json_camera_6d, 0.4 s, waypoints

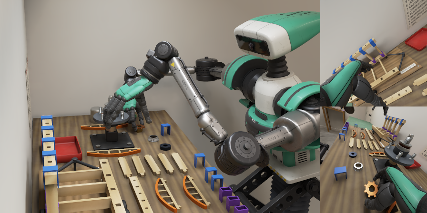R -88 76 1884, 29 94 17, -32 26 -91, 39, tips 15 9 124, 15 84 126, 6 44 74, -10 39 64, -22 40 57. L -90 41 1315, -2 95 31, 97 -6 25, 96, tips 15 12 123, 21 -106 124, 4 -106 125, -13 -107 122, -28 -104 102. Base. Camera 1541, 2 -95 -31
{"right": {"position": [-0.088, 0.076, 1.884], "rotation": [0.903, -0.212, -0.374, -0.317, 0.259, -0.912], "gripper": 0.039, "thumb": [0.015, 0.009, 0.124], "index": [0.015, 0.084, 0.126], "middle": [0.006, 0.044, 0.074], "ring": [-0.010, 0.039, 0.064], "little": [-0.022, 0.040, 0.057]}, "left": {"position": [-0.090, 0.041, 1.315], "rotation": [-0.255, -0.303, 0.918, 0.967, -0.062, 0.248], "gripper": 0.096, "thumb": [0.015, 0.012, 0.123], "index": [0.021, -0.106, 0.124], "middle": [0.004, -0.106, 0.125], "ring": [-0.013, -0.107, 0.122], "little": [-0.028, -0.104, 0.102]}, "base": [0.000, 0.000, 0.000]}

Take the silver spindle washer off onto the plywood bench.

{"right": {"position": [-0.086, 0.046, 1.875], "rotation": [0.903, -0.212, -0.374, -0.317, 0.259, -0.912], "gripper": 0.040, "thumb": [0.014, 0.009, 0.124], "index": [0.015, 0.084, 0.126], "middle": [0.006, 0.044, 0.074], "ring": [-0.010, 0.040, 0.066], "little": [-0.021, 0.039, 0.060]}, "left": {"position": [-0.090, 0.041, 1.315], "rotation": [-0.253, -0.304, 0.918, 0.967, -0.060, 0.247], "gripper": 0.096, "thumb": [0.015, 0.012, 0.123], "index": [0.021, -0.106, 0.124], "middle": [0.004, -0.106, 0.125], "ring": [-0.013, -0.107, 0.122], "little": [-0.028, -0.104, 0.102]}, "base": [0.000, 0.000, 0.000]}
